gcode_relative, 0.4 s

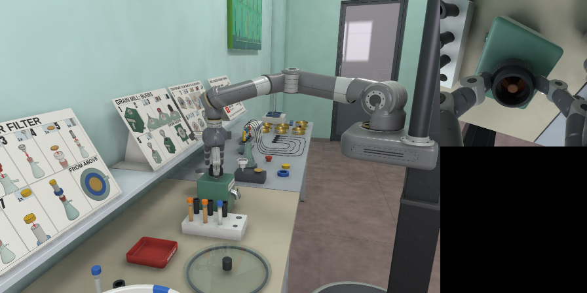R 608 267 960, 0 0 -100, 61 -79 0, 50, tips 0 -39 176, 30 97 176, 0 35 178, -30 95 176. Camera -74 1260 1397, 53 -80 -28, -84 -55 -2

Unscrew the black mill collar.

G91 G1 X0.3 Y0.3 Z0.1 A-0.1 B0.2 C46.3 S35.5
